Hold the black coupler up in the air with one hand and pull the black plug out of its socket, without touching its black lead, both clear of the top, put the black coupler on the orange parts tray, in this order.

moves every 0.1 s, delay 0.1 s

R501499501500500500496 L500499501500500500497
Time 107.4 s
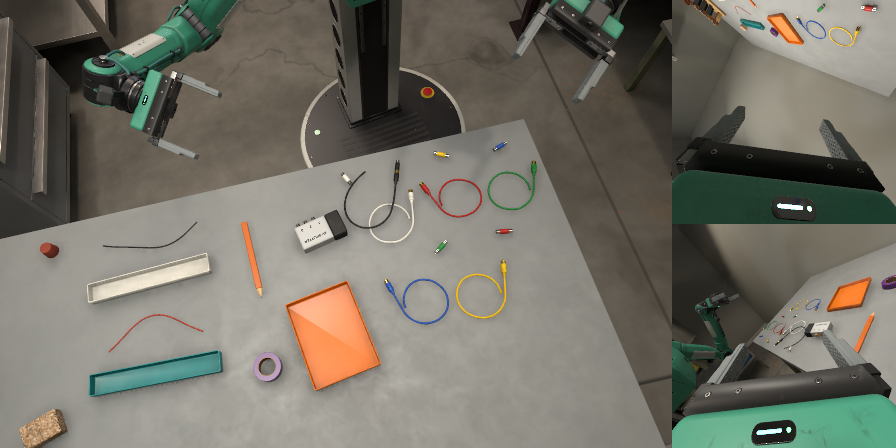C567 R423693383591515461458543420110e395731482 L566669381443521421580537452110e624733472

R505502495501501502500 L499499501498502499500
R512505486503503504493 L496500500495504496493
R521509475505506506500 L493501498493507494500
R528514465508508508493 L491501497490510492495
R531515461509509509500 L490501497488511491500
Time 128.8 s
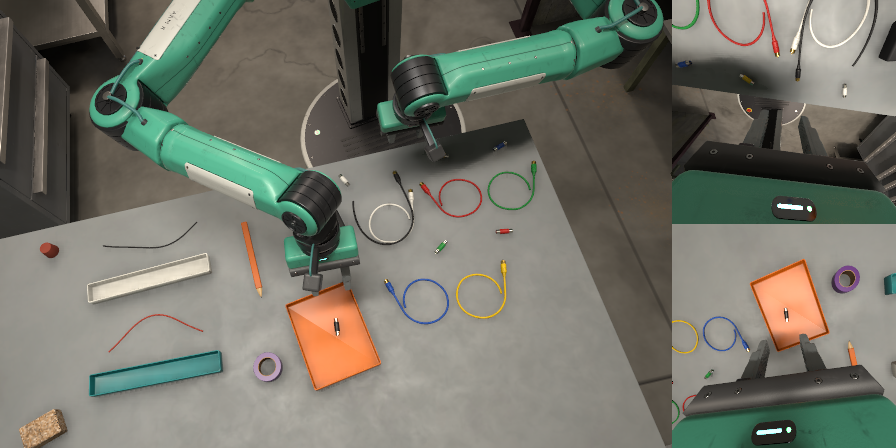C567 R479713310505595470401500484045e398670377 L513715387496597522401500484045e602673408

done
